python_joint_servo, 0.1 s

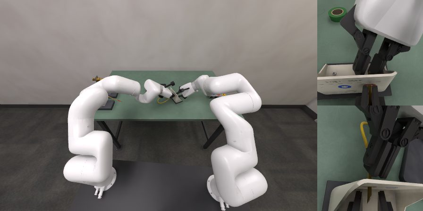R joints 21 46 -23 81 71 70 -160, 702 -121 64, 5 73 -68, 75 42 51, 20. L joints -1 44 39 96 39 10 -80, 674 -61 83, 33 -69 -64, -90 -44 1, 3. Camera -23 6 705, 67 5 -74, 7 -100 0
right.servo_j([0.368, 0.795, -0.409, 1.408, 1.231, 1.230, -2.793])
right.gripper.move(0.020)
left.servo_j([-0.021, 0.770, 0.688, 1.675, 0.673, 0.178, -1.394])
left.gripper.move(0.003)

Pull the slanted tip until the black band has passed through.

right.gripper.move(0.000)
left.gripper.move(0.000)
